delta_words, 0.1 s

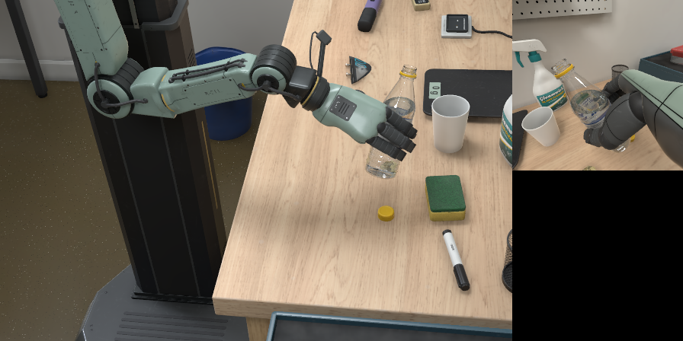R 161 1014 1250, 56 75 35, 61 -9 -79, 50, tips 20 22 148, 27 89 150, 5 94 149, -16 94 145. Camera 1153, -6 66 75, 100 10 0

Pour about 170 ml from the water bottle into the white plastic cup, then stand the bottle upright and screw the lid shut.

R right 23 down 2 away 4 tipnear 7 ccw 1 tipleft 7 close 15t502530492i500481496m500491498r500496500
